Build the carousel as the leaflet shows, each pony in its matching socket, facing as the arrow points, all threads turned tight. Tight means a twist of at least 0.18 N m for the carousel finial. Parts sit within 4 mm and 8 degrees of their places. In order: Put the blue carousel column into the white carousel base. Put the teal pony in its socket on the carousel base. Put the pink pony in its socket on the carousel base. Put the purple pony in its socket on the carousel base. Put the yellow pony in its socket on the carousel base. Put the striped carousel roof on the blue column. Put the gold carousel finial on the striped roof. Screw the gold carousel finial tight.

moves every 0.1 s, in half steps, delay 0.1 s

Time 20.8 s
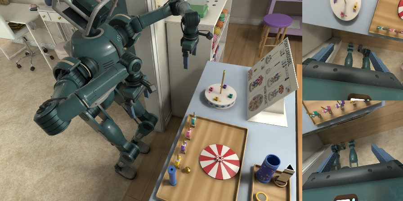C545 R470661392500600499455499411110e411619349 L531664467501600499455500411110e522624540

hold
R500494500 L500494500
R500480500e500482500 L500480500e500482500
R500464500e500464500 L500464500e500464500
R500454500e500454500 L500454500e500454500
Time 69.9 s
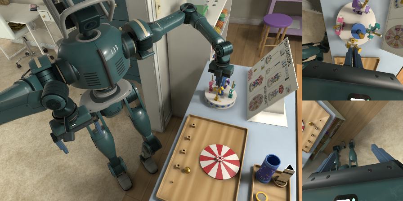C545 R426646343499600499415499447110e353604336 L567698454501600500582499443004e533626520

L500514500
L500516500
L500516500
L500514500
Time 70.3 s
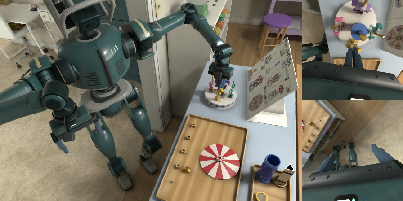C545 R426646343499600499415499447110e353604336 L567701454501600500582499442004e534626519

L500508500
hold
L500500500
hold
L500500500500500500522
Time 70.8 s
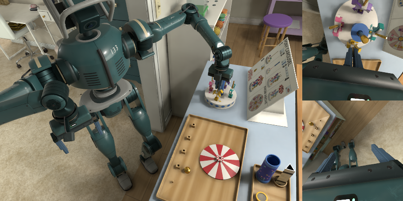C545 R426646343499600499415499447110e353604336 L567703454501600500582499443004e534626519

hold
hold
hold
hold
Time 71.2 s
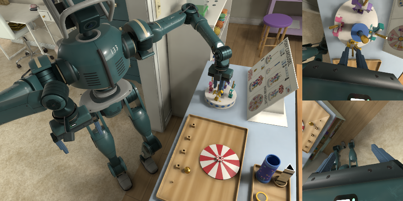C545 R426646343499600499415499447110e353604336 L567703454501600500582499443026e534626519

hold
L500474500
L500454493
L495466461500498500500
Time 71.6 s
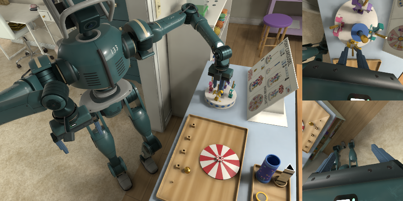C545 R426646343499600499415499447110e353604336 L567698454501600500582499443026e533626519

L489492426502496501526
L486514406502494501500
L483526401500494500500
L483530401500494500500
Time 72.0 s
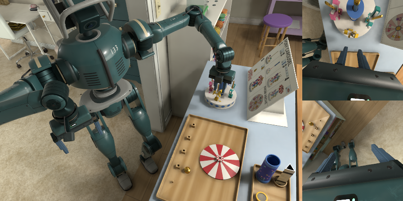C545 R426646343499600499415499447110e353604336 L565698438501600500584500445040e543628506

L484528399499494502500
L485530398497494500500e536508407
L483530397498494499500
L484528399500494500500
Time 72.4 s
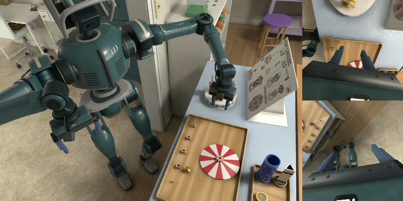C545 R426646343499600499415499447110e353604336 L561705413500600500586500450052e551630485

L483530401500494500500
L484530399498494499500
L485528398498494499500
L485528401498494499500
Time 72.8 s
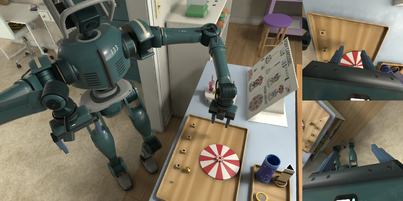C545 R426646343499600499415499447110e353604336 L557712392500600500589500454052e552634463

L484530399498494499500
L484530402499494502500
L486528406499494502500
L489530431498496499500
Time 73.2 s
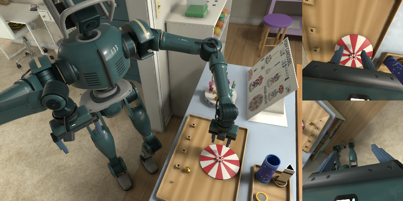C545 R426646343499600499415499447110e353604336 L554717373499600500591501458052e547640441

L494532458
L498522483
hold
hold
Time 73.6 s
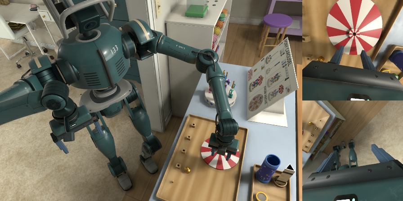C545 R426646343499600499415499447110e353604336 L553723365499600500591500459052e544643435

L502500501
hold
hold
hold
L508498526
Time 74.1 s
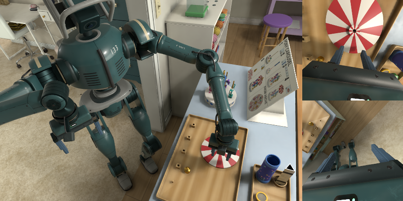C545 R426646343499600499415499447110e353604336 L553723365500600499591500459052e544643435

L517498553
L521498561
L517498553e518486552
L508498532e511486529
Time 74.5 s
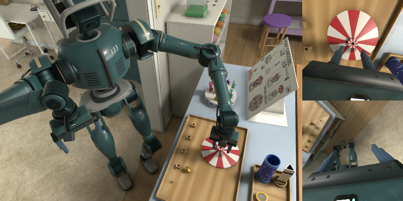C545 R426645343499600499415499447110e353604336 L557722377500600499591500459052e549641446

L501498511
hold
hold
hold
L500516500
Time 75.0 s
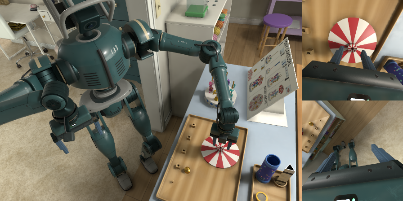C545 R426646343499600499415499447110e353604336 L557722378500600499591500459052e549640448

L499530502
L499530502
L500522503
L499512502
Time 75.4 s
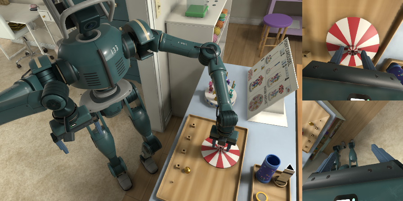C545 R426646343499600499415499447110e353604336 L557728378500600499591500459052e548642447

L500504500
hold
L500500500498500499460
L500500500498500499460
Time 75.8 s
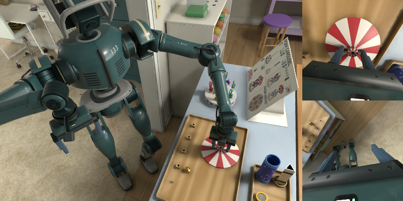C545 R426646343499600499415499447110e353604336 L557728378500600499591499459047e548643447

L500500500500500500460
L500500500500500500460
L500500500500500500466
hold
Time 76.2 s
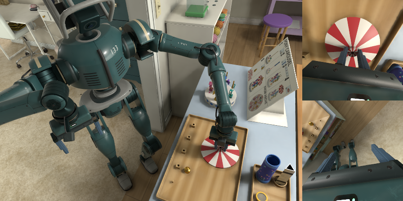C545 R426646343499600499415499447110e353604336 L557728378500600499591499459029e548643447

hold
hold
L500470500
L502438501
L502408504
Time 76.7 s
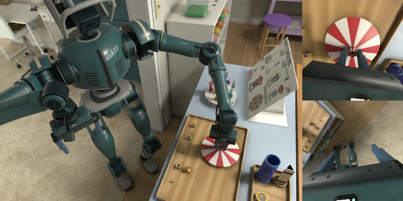C545 R426646343499600499415499447110e353604336 L557720379500600499591499459029e549640449

L503394512
L508392532
L511400554502504501500
L516416575502506501500
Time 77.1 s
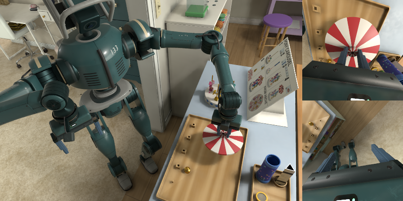C545 R426646343499600499415499447110e353604336 L558700385500600498591499458029e552630459

L519434590502506501500
L522448600500506500500
L523454605500506500500
L523456608502506501500
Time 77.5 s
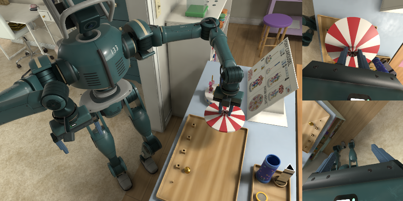C545 R426646343499600499415499447110e353604336 L563686409501600498588499453029e552626481

L524456607502506501500
L524458607502506501500
L523458605500506500500
L521456607500508500500
